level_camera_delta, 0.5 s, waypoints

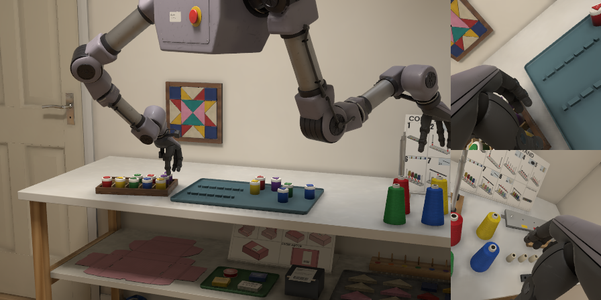R 587 347 1754, 0 100 0, 79 0 61, 96, tips 15 -12 123, 26 105 124, 5 106 125, -16 106 122, -40 102 103. L -186 514 2167, 0 100 0, -36 0 -93, 44, tips 15 -17 125, 23 -76 125, 5 -76 125, -11 -40 66, -27 -38 59. Base. Camera 610, 0 20 98, 100 0 0

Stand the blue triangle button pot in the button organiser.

R500500500 L631500470500567500500t500501500i500500500m500500500r500500500l500500500 B500500500
